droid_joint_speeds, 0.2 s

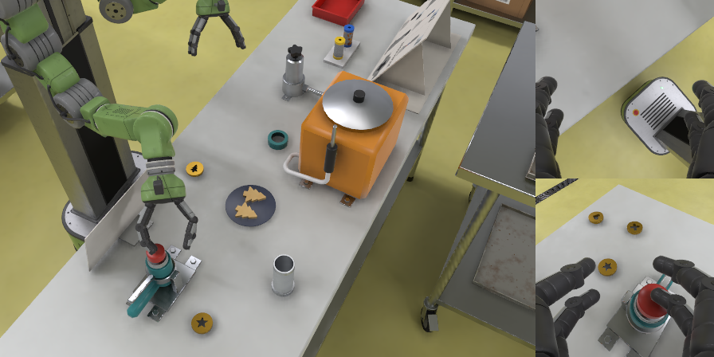R joints 12 -5 39 83 -8 -90 155, 579 -448 177, 45 -66 -59, -82 -57 1, 55, tips 18 -36 146, 18 36 147, -18 35 147, -18 -35 147. L joints 29 -43 48 118 144 158 148, 333 198 139, 28 -41 -87, -68 -73 13, 126, tips 18 74 147, 18 -74 147, -18 -74 147, -18 74 147. Torso joints 769. Base. Camera 1018 -895 1187, -26 55 -80, 90 43 0

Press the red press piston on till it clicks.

[0.02, 0.01, 0.15, 0.07, 0.18, -0.20, -0.09, 0.52, 0.000, 0.000, 0.000, 0.000, 0.000, 0.000, 0.000, 0.000, 0.000, 0.000, 0.000, 0.000, 0.03, -0.02, 0.01, 0.00, 0.00, 0.01, -0.03, 0.00, 0.000, 0.000, 0.000, 0.000, 0.000, 0.000, 0.000, 0.000, 0.000, 0.000, 0.000, 0.000, 0.000, 0.000, 0.000, 0.00]
